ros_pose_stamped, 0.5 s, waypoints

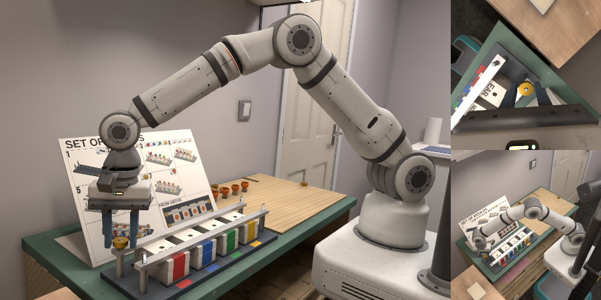R 429 503 972, -1 0 -100, 67 74 0, 37. Base. Camera -123 848 1286, 64 -75 -18, -75 -66 6
pose: {position: {x: 0.4286, y: 0.5026, z: 0.9721}, orientation: {x: -0.361, y: -0.932, z: 0.001, w: 0.004}}
gripper: {position: 0.0372}
base: {forward: 0.0000, left: 0.0000, turn_left: 0.000}

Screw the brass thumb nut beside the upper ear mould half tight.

pose: {position: {x: 0.4289, y: 0.5026, z: 0.9717}, orientation: {x: 0.175, y: -0.985, z: -0.002, w: 0.002}}
base: {forward: -0.0001, left: 0.0000, turn_left: 0.000}
